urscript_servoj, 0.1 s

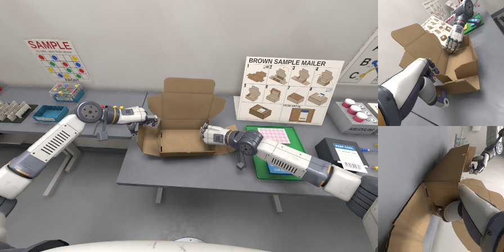R joints 42 41 -71 99 55 -17 -64, 573 -53 32, 78 18 -60, -18 98 6, 0, tips 16 39 124, 24 51 125, 4 50 124, -12 51 120, -27 52 109. L joints 24 51 -29 104 89 -55 -41, 521 198 105, 14 -26 -96, -45 84 -29, 33, tips 15 -13 108, 16 -78 108, 7 -44 74, -10 -41 67, -22 -39 59. Torso joints 712. Base. Head 3 50. Camera 124 6 619, 64 4 -77, 6 -100 0
servoj([0.7357, 0.7222, -1.2465, 1.7192, 0.9624, -0.2894, -1.1242]) # right
rq_move(255) # right
set_thumb([0.016, 0.039, 0.124]) # right
set_index([0.024, 0.051, 0.125]) # right
set_middle([0.004, 0.050, 0.124]) # right
set_ring([-0.012, 0.051, 0.120]) # right
set_little([-0.027, 0.052, 0.109]) # right
servoj([0.4269, 0.8945, -0.5010, 1.8192, 1.5492, -0.9552, -0.7122]) # left
rq_move(167) # left
set_thumb([0.015, -0.013, 0.108]) # left
set_index([0.016, -0.078, 0.108]) # left
set_middle([0.007, -0.044, 0.074]) # left
set_ring([-0.010, -0.041, 0.067]) # left
set_little([-0.022, -0.039, 0.059]) # left
set_torso([0.712])
set_base([0.000, 0.000, 0.0000])
set_head([0.0606, 0.8778])

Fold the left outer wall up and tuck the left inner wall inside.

servoj([0.7357, 0.7172, -1.2579, 1.7106, 0.9691, -0.2860, -1.1302]) # right
set_thumb([0.019, 0.064, 0.112]) # right
set_index([0.020, 0.038, 0.118]) # right
set_middle([0.005, 0.046, 0.121]) # right
set_ring([-0.012, 0.050, 0.120]) # right
servoj([0.4987, 0.8106, -0.5645, 1.8386, 1.4401, -0.9574, -0.5882]) # left
rq_move(177) # left
set_thumb([0.015, -0.016, 0.106]) # left
set_middle([0.007, -0.043, 0.073]) # left
set_ring([-0.010, -0.040, 0.066]) # left
set_little([-0.022, -0.040, 0.060]) # left
set_base([0.000, 0.000, -0.0002])
